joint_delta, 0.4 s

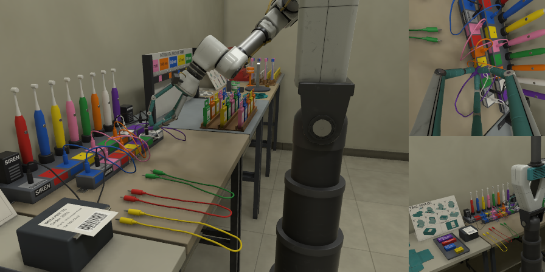R joints 61 79 -106 136 9 -45 132, 482 -243 111, 60 21 -78, 66 -68 32, 9, tips 0 -12 198, 7 4 198, -11 7 200. Torso joints 436. Base. Camera 45 644 391, 28 -91 -31, -96 -29 -1

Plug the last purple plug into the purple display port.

R470416527483464321689491t500504499i500500500m504494497 B500500500
